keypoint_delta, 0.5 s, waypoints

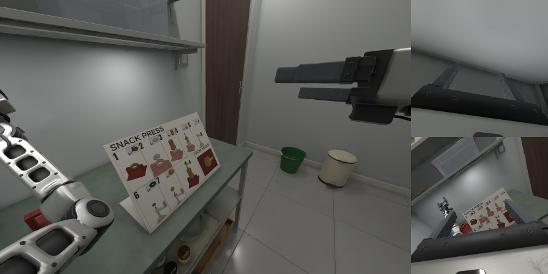R 156 30 263, -67 7 74, 72 31 62, 110. L -632 40 386, -75 -55 37, -55 22 -80, 90. Base. Head 5 26. Camera 1248, 0 43 90, 100 0 0

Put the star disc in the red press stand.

R500500500 L432527432610427632600593575 E499500
